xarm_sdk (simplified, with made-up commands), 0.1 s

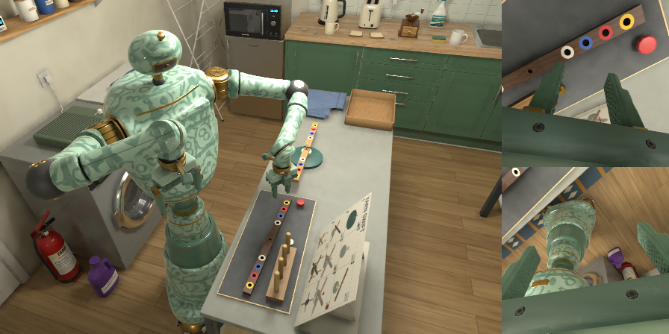R 371 -225 442, 0 0 -100, 0 -100 0, 110. L 388 193 166, -1 2 -100, 32 95 2, 46. Base. Camera 994 -567 1127, -54 54 -65, 72 69 -3
right.set_servo_cartesian([370.6, -225.4, 442.3, -180.0, 0.1, 0.1])
right.set_gripper_position(850)
left.set_servo_cartesian([388.0, 193.0, 165.7, 179.1, -0.8, 161.6])
left.set_gripper_position(353)
base.move(0.0, 0.0, 0.0)

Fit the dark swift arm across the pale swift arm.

right.set_servo_cartesian([370.8, -225.4, 442.5, -179.9, 0.1, 0.0])
left.set_servo_cartesian([400.1, 165.2, 155.6, 179.5, -0.8, 151.6])
base.move(0.2, -0.1, 0.0)
